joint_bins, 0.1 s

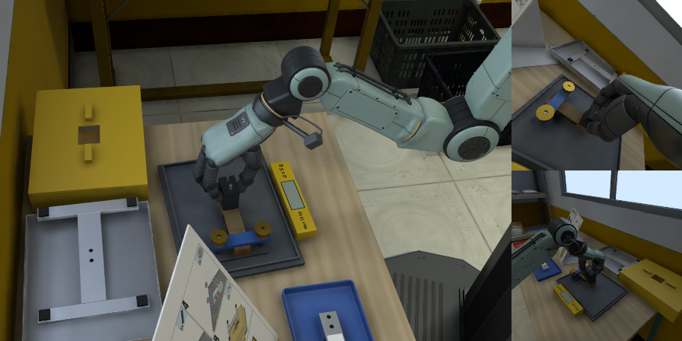R joints -17 8 110 6 -82 -9, 574 194 85, 0 0 -100, 89 46 0, 24, tips 20 35 149, 30 77 150, 9 77 150, -13 48 74. Torso joints 668. Base. Camera 444 925 951, 8 -67 -74, -98 -20 8

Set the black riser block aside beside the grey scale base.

128 130 132 128 122 129 19 128 128 128 128 128 128 128 128 128 128 128 128 128 128 128 128
